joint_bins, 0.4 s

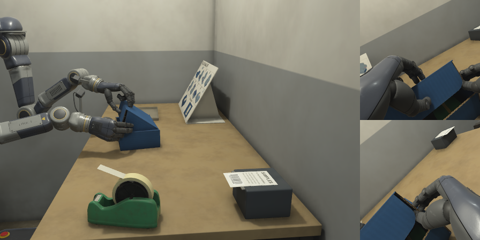R joints 1 1 -19 98 -43 -31 124, 579 -101 89, 78 55 -29, 58 -82 0, 1, tips 15 36 124, 23 52 126, 6 52 126, -10 43 56, -22 42 51. L joints -33 17 12 105 -2 -52 11, 558 -3 141, 45 -33 -83, -85 12 -51, 35, tips 16 -21 124, 24 -71 125, 7 -71 124, -10 -40 64, -21 -40 58. Torso joints 530. Base. Camera 671 -1208 422, 8 96 -27, 100 -9 -1

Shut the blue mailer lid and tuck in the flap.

128 128 128 128 128 128 128 0 128 128 128 128 128 128 128 128 128 128 128 128 128 128 128 142 116 126 123 172 162 87 41 128 128 128 128 129 128 128 129 128 128 128 127 128 128 127 128 128 128 128
